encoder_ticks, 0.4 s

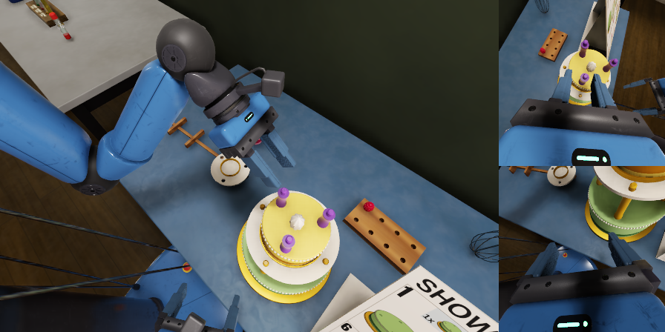R joints 2 -51 137 41 -63 113, 227 -91 154, 42 57 -71, 81 -59 0, 94. L joints -12 0 139 33 -103 150, 423 21 322, 35 -62 -70, -87 -50 1, 37. Torso joints 768. Base. Camera 302 -142 669, 20 47 -86, 91 -42 -2
2067,1464,3610,2510,1328,3336,94,1913,2044,3634,2426,877,3756,37,768,0,0,2048

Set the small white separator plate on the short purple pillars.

2072,1465,3609,2512,1325,3332,94,2091,1969,3577,2533,876,3539,80,768,0,0,2048
